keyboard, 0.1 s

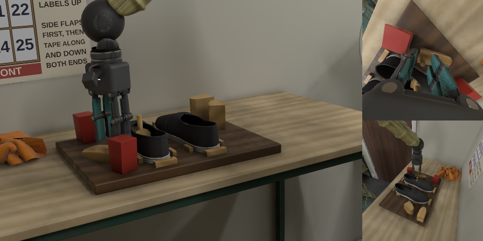R -160 302 1044, 0 100 0, -79 0 62, 34. Camera 392, -1 26 96, 100 5 0

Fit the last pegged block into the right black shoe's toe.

> s1 x34
